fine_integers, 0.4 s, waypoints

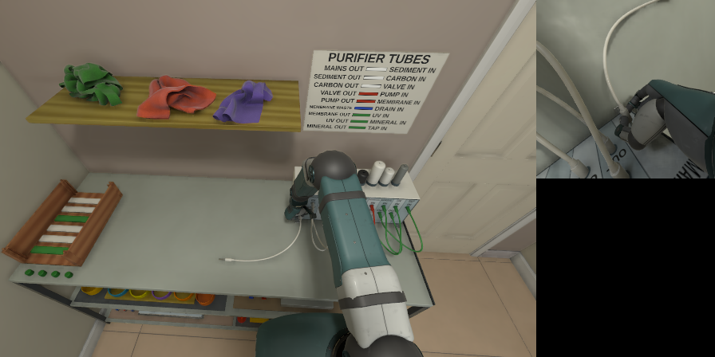R 622 47 876, 33 -56 -76, -8 79 -61, 0, tips 18 36 105, 19 58 107, 7 44 63. Base. Head 2 48. Camera 19 176 1794, 67 2 -74, 4 -100 0
62186,4747,87648,-2579,26877,-8950,0,1819,3646,10502,1858,5822,10678,660,4449,6272,0,0,0,356,8386

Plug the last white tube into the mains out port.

63643,4726,87705,-2694,26842,-8925,0,1920,4146,10303,1959,5223,10478,662,4458,6275,1,0,0,354,8385
